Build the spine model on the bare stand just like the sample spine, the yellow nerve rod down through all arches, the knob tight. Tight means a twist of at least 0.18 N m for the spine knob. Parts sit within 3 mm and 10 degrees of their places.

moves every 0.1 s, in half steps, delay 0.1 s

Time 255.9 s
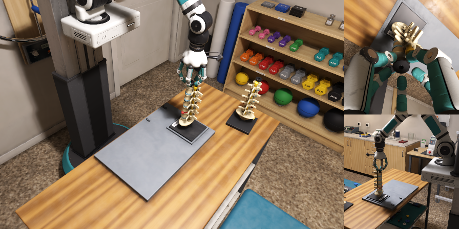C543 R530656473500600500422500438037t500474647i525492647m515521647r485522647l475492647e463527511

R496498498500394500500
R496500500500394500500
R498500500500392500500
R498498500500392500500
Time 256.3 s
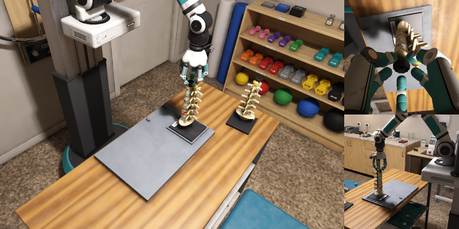C543 R530656473500600500488500401035t500475647i524492647m515521647r485521647l476492647e463527511

R496498498500394500500
R496498498500394500500
R496498498500394500500
R498498500500394500500
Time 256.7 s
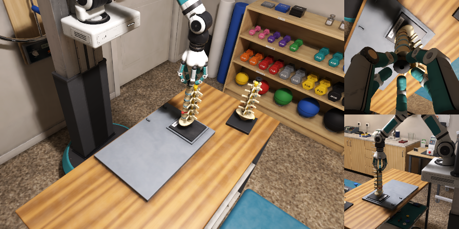C543 R530656473500600500562500422035t500475647i524492647m515520647r485521647l476492647e463527511

R498498500500394500500
R498498500500392502500
R496498498500392500500
R496500500500394500500
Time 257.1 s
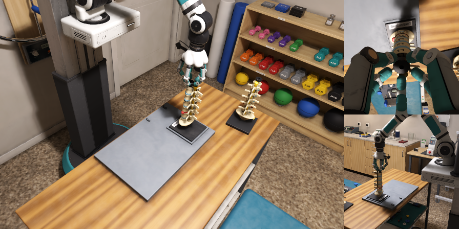C543 R530656473500600500599500488035t500475647i524492647m515520647r485521647l476492647e463527511

R496498500500394500500
R498498500500394500500
R498498498500394500500
R498498498500394500500
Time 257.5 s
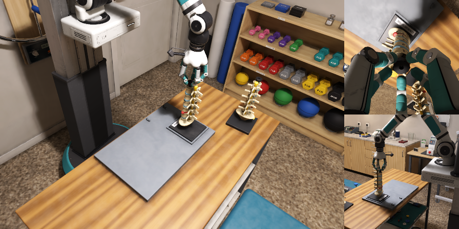C543 R530656473500600500579500562035t500475647i524492647m515520647r485521647l476492647e463527511

R498498498500392500500
R496498500500392500500
R496498500500394500500
R498498500500394498500
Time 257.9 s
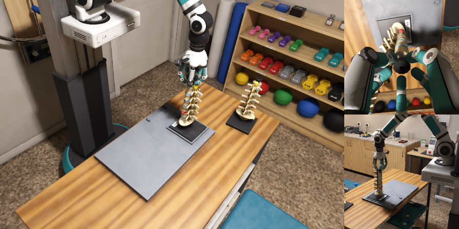C543 R530656473500600500511500599035t500475647i524492647m515520647r485521647l476492647e463527511

R498498498500394498500
R496498498500394500500i499500500m499499500r501499500l501500500
R496498500500422500500t500504500i496501500m497496500r503497500l504501500
Rt500505500i495502500m497495500r503496500l505502500
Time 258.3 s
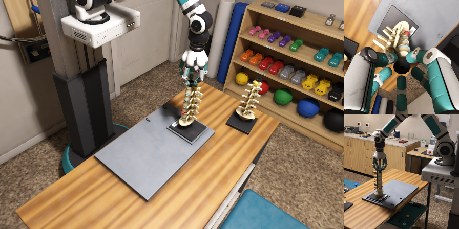C543 R530656473500600500438500579035t500475647i524492647m514520647r485521647l476492647e463527511

R496498500500500500500t500505500i495502500r503496500l505502500
R496500498500512500500t500503499i495502498m497496498r503496498l505502498
R498500498500538500500t500505497i492503495m494492495r505493495l508503495
R498500498500574500500t500509495i488504493m492489492r508489493l512504493
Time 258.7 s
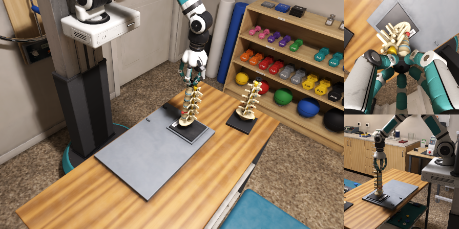C543 R530656473500600500430500571026t500479647i520493647m512517647r488517647l480494647e463527511

R496498498500598500500m492489493
R496498498500606500500t500503498i496501498m495495496r503495498l505501498
R498502498500608500500i497502498m497497498r502497498l504501498
R498502498500608500500t500500499i495502498m496496497r503496497l506501497
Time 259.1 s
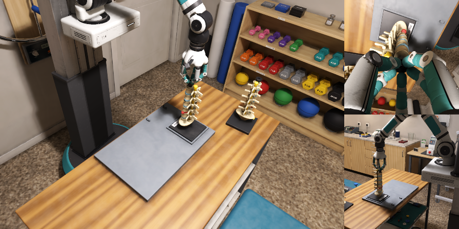C543 R530656473500600500486500599017t500485644i516494644m510513645r490514645l483495645e463527511

R498502498500608500500t500501500i494503497m495495497r504495497l507502497
R496502498500608500500t500502499i493503496m494494496r504494496l508502496
R496502498500608500500t500503499i492504495m493493495r505493495l509502495
R496502498500606500500t500504498i491504494m493492494r506492494l510503494
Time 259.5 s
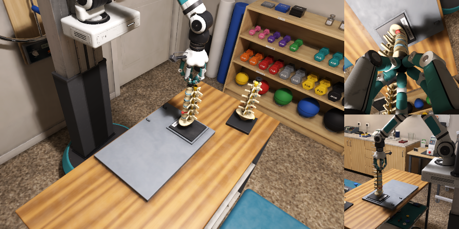C543 R530656473500600500561500580017t500484643i516494644m511513645r490514645l484495645e463527511

R496502498500606500500i490504494m492491494r506491494l511503494
R496502498500608500500
R496502498500608500500
R496502498500606500500
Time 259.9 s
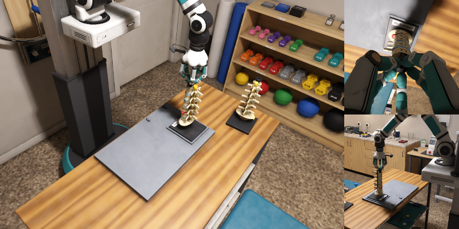C543 R530656473500600500599500513017t500485643i516494644m511513645r490514644l484495645e463527511

R496502498500606500500
R496502498500608500500
R496502500500608500500
R496502500500608500500
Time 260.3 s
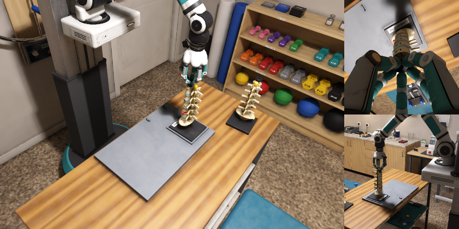C543 R530656473500600500580500440017t500484644i516494644m511513645r490513644l484495645e463527511

R496502500500606500500
R496502500500606500500
R496502500500608500500
R496502500500608500500
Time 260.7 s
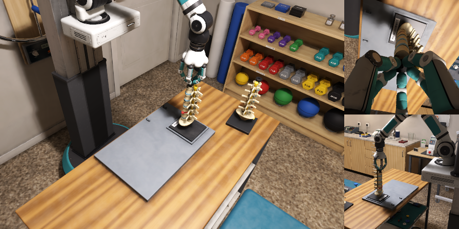C543 R530656473500600500514500401017t500484644i516494644m510513645r490513644l484495645e463527511

R496502500500606500500
R496502500500606500500
R496502500500608500500
R498502500500608500500
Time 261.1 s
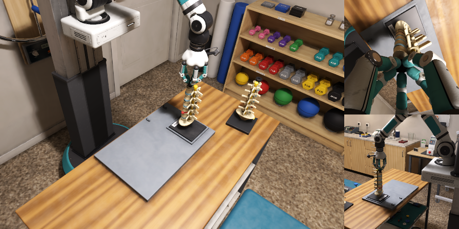C543 R530656473500600500440500420017t500484644i516494644m510513645r490513644l484495645e463527511

R498502500500608500500
R498502500500608500500
R498502500500606500500
R498502500500594500500
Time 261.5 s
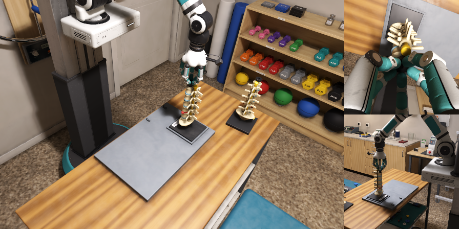C543 R530656473500600500401500487017t500485643i516494644m510513645r490513644l484495645e463527511

R498502500498556500500
hold
R498502498500502498500
hold
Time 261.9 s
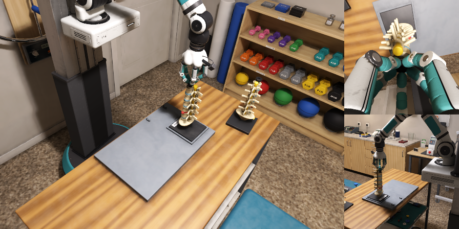C543 R530656473499600500405500530017t500485643i516494644m511513645r490514644l484495645e463527511

hold
R498502500500496500500i491504495m493492494r506492495l510503494
R498500500500492500500t500499500i496502497m496496497r503496497l505501497
R498500500500488500500t500494502i504500501m502504500r498503501l497499500
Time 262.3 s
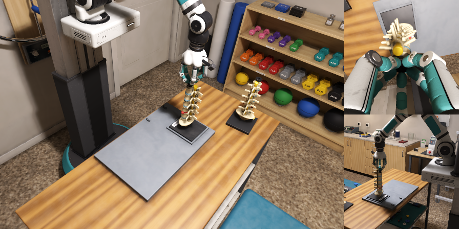C543 R530656473500600500405500530017t500485644i516494644m510513645r490513644l484495645e463527511

R498500500500480500500t500490503i508498502m505508502r495507502l492498502
R498500498500448500500t500490503i509497502m506508502r495508502l491497502
R498500498500414500500i508497502m504506502r495508502l494498502
R496498498500396498500t500498501i503499501m501502501r498503501
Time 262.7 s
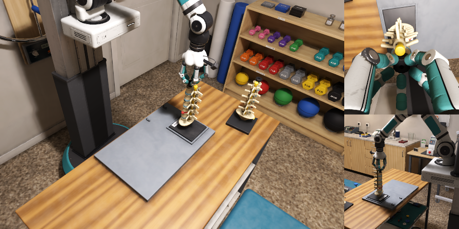C543 R530656473499600500401499510031t500476646i522493646m514518646r487518646l478493646e463527511

R496496500500392498500
R496496500500394500500
R498498500500394500500
R498500498500392500500
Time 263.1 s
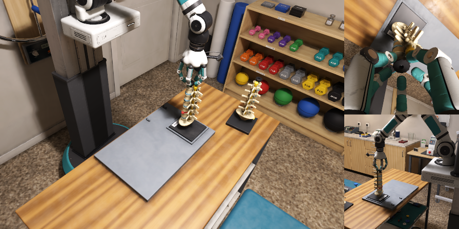C543 R530656473500600500422500438036t500474647i525492647m515521647r484521647l476492647e463527511

R496500498500392500500
R496498500500394500500
R496498500500394500500
R498498500500394500500
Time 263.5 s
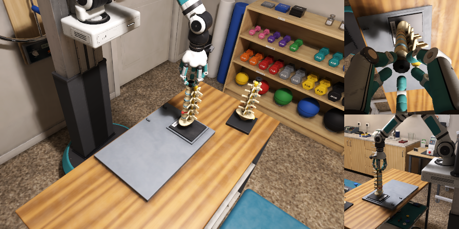C543 R530656473500600500489500401036t500474647i525492647m515521647r485521647l476492647e463527511

R498498498500394500500
R498498498500394500500
R496500498500392502500
R496500500500392502500
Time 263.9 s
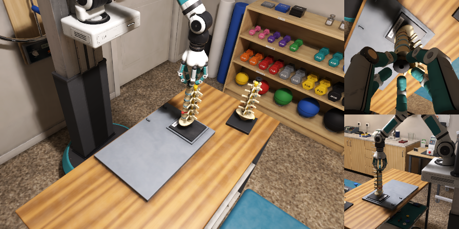C543 R530656473500600500562499422036t500474647i525492647m515521647r485521647l476492647e463527511

R498498500500394500500
R498496500500394500500
R496498498500394500500
R496498498500394500500
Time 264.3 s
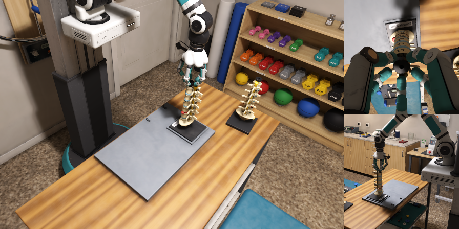C543 R530656473500600500599500489036t500474647i525492647m515521647r485521647l476492647e463527511

R498498500500394500500
R498498500500392500500
R496500500500392500500
R496498498500394500500
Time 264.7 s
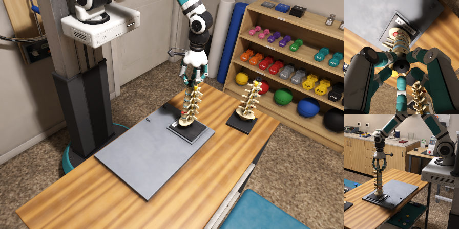C543 R530656473500600500578500563036t500474647i525492647m515521647r485521647l476492647e463527511

R496498498500394500500
R498498500500394500500
R498498500500394500500
R498498500500392500500
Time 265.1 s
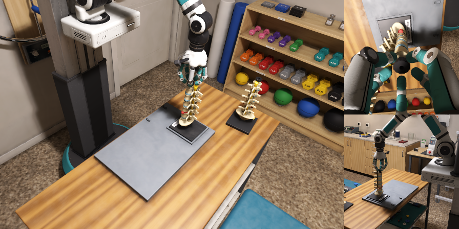C543 R530656473500600500511500599036t500474647i525492647m515521647r485521647l476492647e463527511

R496498498500392500500
R496498498500394500500t500501500m500499500
R496498498500424500500t500505500i496501500m497496500r503497500l504501500
R498498500t500506500i495502500m497495500r503496500l505502500
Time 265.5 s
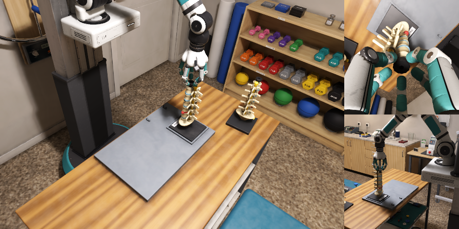C543 R530656473500600500437500578036t500474647i525492647m515520647r485521647l476492647e463527511

R498500500500498500500t500506500m497495500r503495500
R498502500500508500500i495502500m497497500r503495500l505502500
R496504500500514500500t500506497i493502496m495493496r505494496l507502496
R496506500500520498500m494493495l507502496
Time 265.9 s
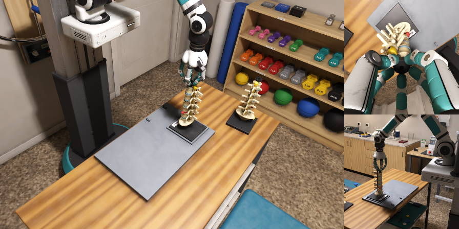C543 R530657473500600500429500570026t500480648i520494647m513517648r487517647l480494647e463527511

R496508498500544500500
R496506498502576500500r503495497l505501497
R496506500502598500500i496502498
R496506500500606500500
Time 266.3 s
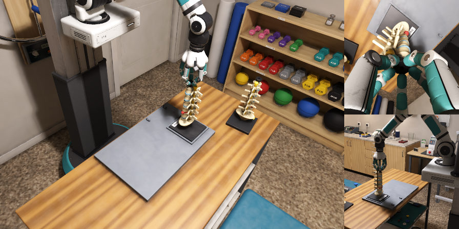C543 R530657473500600500454500589024t500480646i518494645m513516646r488517646l481495646e463527511

R496506500500608500500l505500498
R496506500500608500500
R496506500500608500500
R498506500500606500500
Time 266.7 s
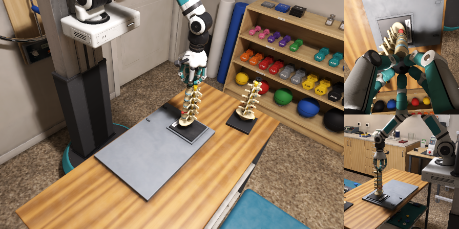C543 R530657473500600500529500596025t500480646i519494645m512516646r488517646l481494645e463527511

R498506500500606500500
R496506500500608500500
R496506498502608500500
R498506498502606500500t500506497i497502499m493495496
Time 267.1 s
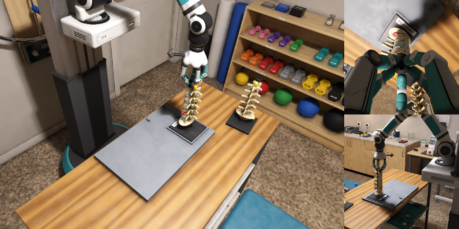C543 R530657473500600499588500548025t500480647i519494645m513516646r488517646l481494646e464527511

R498506498500606500500
R496506500500608500500
R496506500500608500500
R496506498500606500500
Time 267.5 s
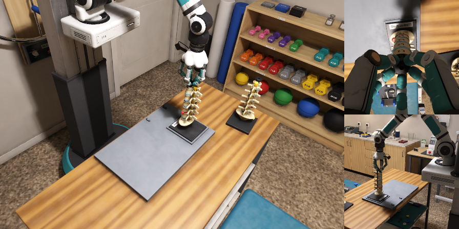C543 R530657473500600500596500473024t500480646i519494645m512516646r488517646l481494646e464527511

R498506498500606500500
R496506498500608500500
R496506498500608500500r502494498l506499498
R496506498500608500500
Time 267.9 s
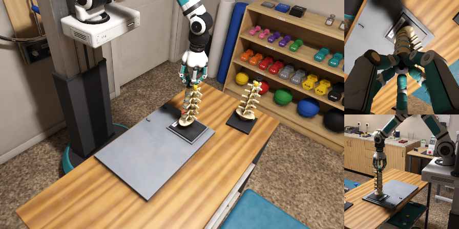C543 R530657473500600500550500414024t500480646i519493645m513515646r489517646l481495646e464527511

R496506498500608500500
R496506498500608500500i497504499m492496497
R496506500500608500500
R496506500500608500500
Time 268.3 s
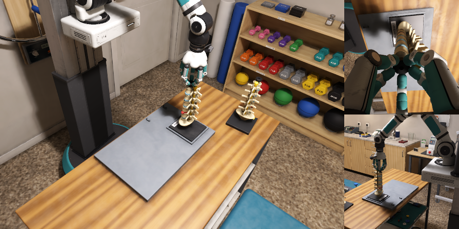C543 R530657473500600500476500403024t500480646i518493646m513515646r489517646l481494646e464527511

R496506500500608500500r501494497l507498497
R496506500500588500500
R496506500500548500500i498505498m491497496r501493497l508497497
hold
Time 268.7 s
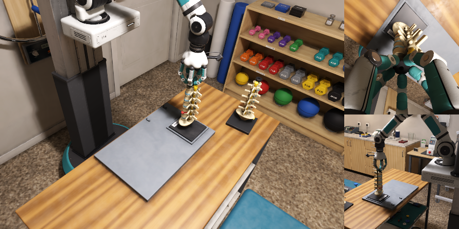C543 R530657473500600500418500443024t500480646i518493646m513515646r489517646l480495646e464527511

hold
hold
R496506500500546500500
R496506500500590500500i498502499m492497497l508497497
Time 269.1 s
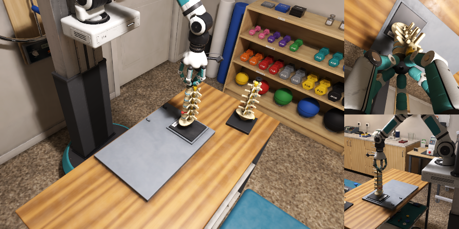C543 R530657473500600500414500448024t500480646i519495645m512515646r488516646l480494646e464527511

R496506500500608500500
R496506500500606500500
R496506500500576500500
R496506500500534500500
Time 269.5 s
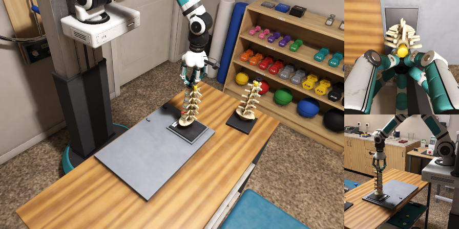C543 R530657473500600500401500514024t500480646i519494645m513515646r488517646l480495646e464527511

Ri497503499l506500498
hold
Rt500504498i498503499m494496497r501494498l504502498
R496502500500500500500t500502499i499501499m498498499r500497499l502501499
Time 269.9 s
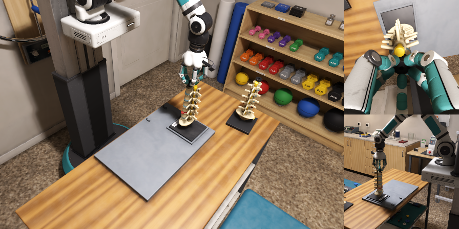C543 R530657473500600500404500528024t500481646i519494646m511516646r489517646l482492645e464527511

R496498500500496500500t500499500i501500500m501500500r500501500l500500499
R496496500500492500500l499500500
R496494500500486500500t500499500i501500500m500501500r499501500l499499500
R496494500500456500500t500499500i501499500m500501500
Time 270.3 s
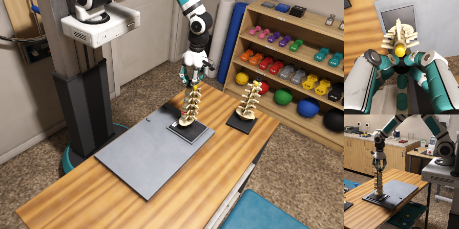C543 R530657473500600500403500525026t500480646i520494646m512517646r488518646l481491645e463527511

R496496500500418500500t500497500i503499500m501502500r498502500l497499500
R496498498500398500500t500496500m502503500l497500500
R498498498500392500500i503499501r498502500l496501501
R498498498500392500500m502502500
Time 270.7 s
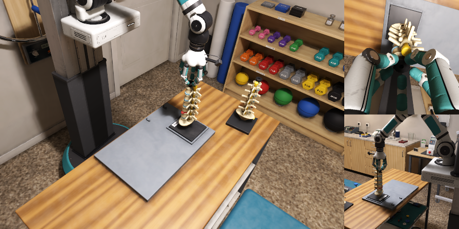C543 R530656473500600500403500474030t500477646i522493646m513519646r487519646l479491645e463527511

R498500500502392500500i502499501
R496500500502392500500
R496498498500392500500i501500500
R498498498500392500500
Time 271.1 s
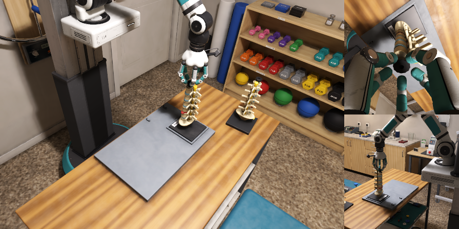C543 R530657473500600500451500413034t500475646i524492647m515520646r486520646l477492646e463527511

R498498500500392500500t500499501
R498498500500390500500l499500500
R496498500500390500500
R496498498500392500500
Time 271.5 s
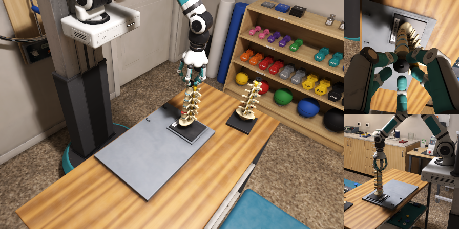C543 R530656473500600500528500404035t500475647i524492647m515521646r485520646l477492646e463527511

R498498498500392500500
R498498498500392500500
R496500500500392500500
R496500500500392500500
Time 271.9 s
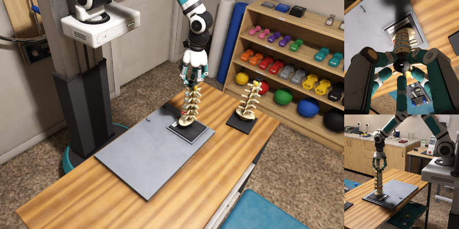C543 R530656473500600500588500453035t500474647i524492647m515521646r485520646l476492646e463527511

R496498500500392500500
R498498500500392500500
R498498498500390500500
R496498498500390500500
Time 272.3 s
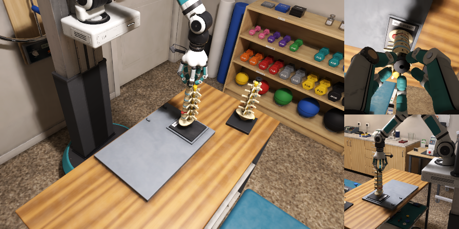C543 R530656473500600500595500530035t500474647i524492647m515521646r485520646l476492646e463527511

R496498500500392500500
R496498500500392500500
R498498500500392500500
R498498498500392500500
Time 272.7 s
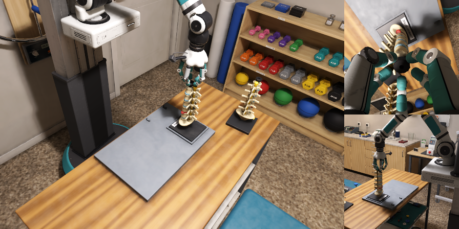C543 R530656473500600500544500590035t500474647i524492647m515521646r485520646l476492646e463527511

R498500498500392500500
R496500498500392500500
R496498500500394500500t500502499i499500500
R496496500500430500500t500506499i496501500m498497500r502497500l504502500
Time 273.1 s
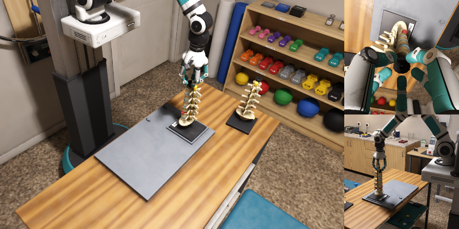C543 R530657473500600500467500594035t500474647i524492647m515521646r485520646l476492646e463527511

Ri495501500
R498500498500502498500i495502500m498497500
R498502498500510498500t500503500i496502500m498496500r502497500l504501500
R496504500500514500500i497501500m498496500r502497500l504501500
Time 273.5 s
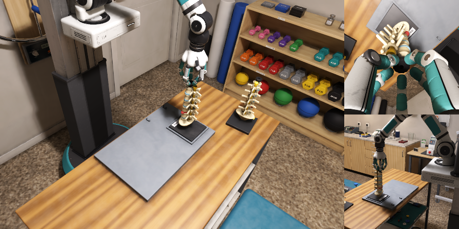C543 R530656473500600500441500581027t500480646i520493647m513518646r487518646l479493646e463527511

R496506500500522500500t500502499i495501497m498497498r502497498l504501498
R496508500500550500500t500504497i492503495m496495496r504494496l506502496
R496506500500584500500t500504498
R496506500502604500500i495505497m495497497r501494497l506499497
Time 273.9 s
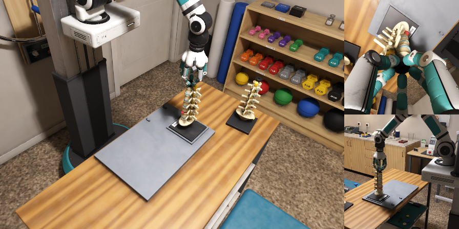C543 R530657473500600500458501591024t500481646i517493646m513515646r489517646l481495646e463527511

R498506500502608500500m493499498r500494498l507496498
R498508500500608500500i498507499m493500499r499494499
R498510500500608502500i496505498m495498498r501495498l504500498
R498510500500610500500t500502499i494505497m494497498r502494498l505501498
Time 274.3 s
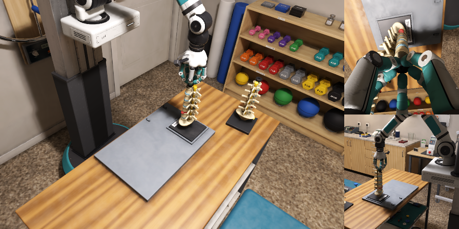C543 R530656473500600500532500595019t500484644i515492645m513513644r490516644l483495644e463527511

R498510500500610500500t500502499m495495497r502493497l506502497
R498510500500608500500t500502498i493508496m493495496r503493496l508501496
R498510498502608500500t500503498i492509495m492495496r503491496l510500496
R498510498502610500500t500504498i491510494m490495495r503490495l510500495
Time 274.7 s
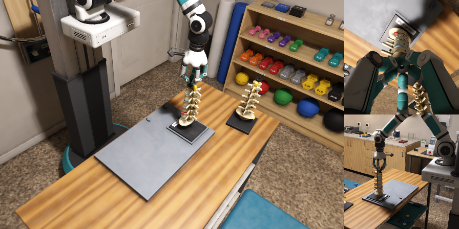C543 R530657473500600499589500545018t500485644i514489645m514511644r492516644l483498644e463527511

R496510498500608500500t500505498i490511494m489494495r503489495l512499495
R496510500500574500500t500505497i489512493m488494493r504488494l514498493
R498510500500532500500t500506497i488512492m486493493r503486493l514498493
R498510500500510500500t500507496i487513491m485493492r504486492l515498492
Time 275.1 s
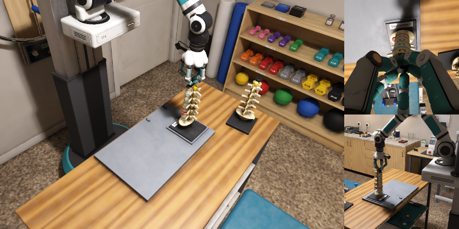C543 R530657473500600500598500478018t500486643i513487644m516509644r494517644l483500644e463527511

Ri486514490m485492491r504485491l516498491
Rt500509496m484491491r505484491l517499491
Rt500509495i484512489m485490490r507484490l517501490
R498506500500492500500t500504497i490510492m488494493r504489493l511499493
